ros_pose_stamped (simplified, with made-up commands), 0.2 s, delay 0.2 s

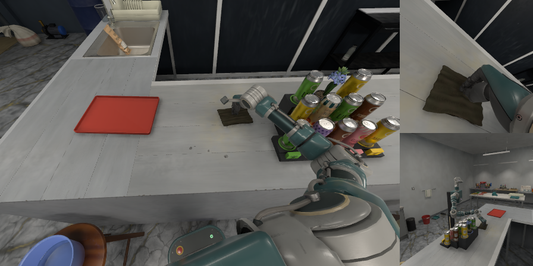R 563 -377 18, 1 -1 -100, 95 -30 1, 0, tips 15 49 122, 24 46 124, 4 43 123, -10 43 56, -22 42 51. Base. Head -20 54. Camera 120 -30 592, 55 -20 -81, -34 -94 0
pose: {position: {x: 0.5632, y: -0.3774, z: 0.0183}, orientation: {x: 0.807, y: 0.591, z: 0.002, w: 0.006}}
gripper: {position: 0.0000}
thumb: {thumb_x: 0.0148, thumb_y: 0.0487, thumb_z: 0.1216}
index: {index_x: 0.0239, index_y: 0.0463, index_z: 0.1244}
middle: {middle_x: 0.0044, middle_y: 0.0434, middle_z: 0.1226}
ring: {ring_x: -0.0104, ring_y: 0.0429, ring_z: 0.0556}
little: {little_x: -0.0223, little_y: 0.0423, little_z: 0.0506}
base: {forward: 0.0000, left: 0.0000, turn_left: 0.000}
head: {pan: -0.348, tilt: 0.949}

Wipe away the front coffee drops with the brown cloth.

pose: {position: {x: 0.4938, y: -0.3412, z: 0.0145}, orientation: {x: 0.806, y: 0.592, z: -0.001, w: 0.002}}
gripper: {position: 0.0002}
thumb: {thumb_x: 0.0172, thumb_y: 0.0611, thumb_z: 0.1159}
index: {index_x: 0.0206, index_y: 0.0382, index_z: 0.1208}
middle: {middle_x: 0.0048, middle_y: 0.0391, middle_z: 0.1197}
ring: {ring_x: -0.0105, ring_y: 0.0430, ring_z: 0.0554}
little: {little_x: -0.0217, little_y: 0.0419, little_z: 0.0510}
base: {forward: -0.0001, left: 0.0001, turn_left: 0.000}
